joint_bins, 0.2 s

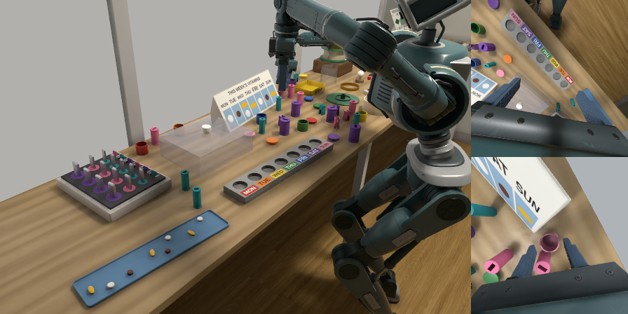R joints 85 76 -90 71 -83 78 -44, 465 -551 69, 13 10 -99, 61 -79 0, 54. L joints 132 35 -106 93 -56 98 -124, 432 156 326, 0 0 -100, 0 100 0, 110. Torso joints 314. Base. Camera 391 1237 685, 14 -86 -50, -99 -17 0

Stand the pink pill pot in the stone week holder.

128 129 128 129 128 127 129 124 128 128 128 128 128 128 128 255 128 128 128 128
